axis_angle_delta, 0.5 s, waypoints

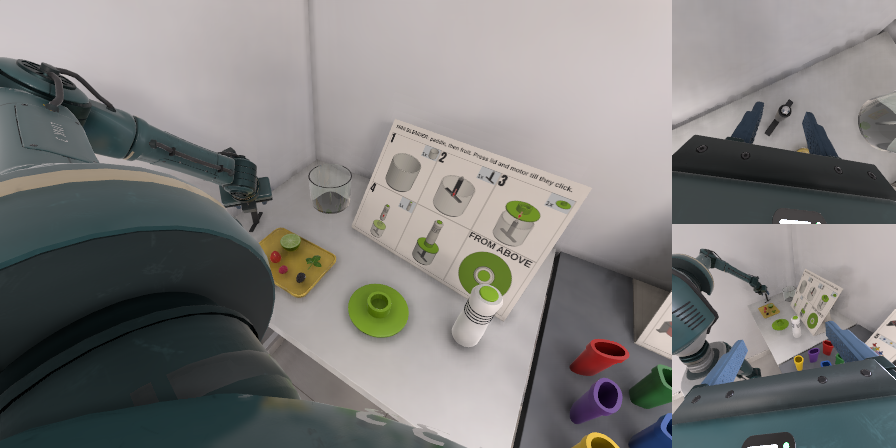R 357 -289 429, 18 94 -30, 98 -17 6, 110. L 343 677 81, 28 56 -78, 89 -45 0, 56. Base. Head 48 43. Camera 85 62 582, 49 54 -68, 74 -67 0

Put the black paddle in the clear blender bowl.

left position: 0.5 1.0 -2.5; rotation: -0.89 0.40 -0.20 0.1; gripper: 4.7
base: 0.0 0.0 0.0
